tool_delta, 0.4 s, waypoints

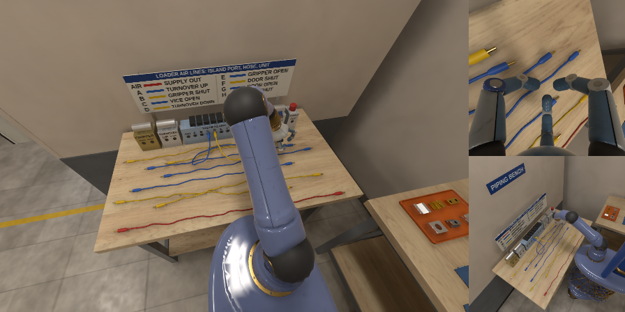R 252 644 588, 52 84 13, 61 -26 -75, 24, tips 0 -20 133, 17 10 132, -17 10 132. Base. Head -12 52. Camera 711, 0 79 62, 100 0 0

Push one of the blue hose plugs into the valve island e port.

R500502506497499501499t500500500i500500500m500500500 B500500500
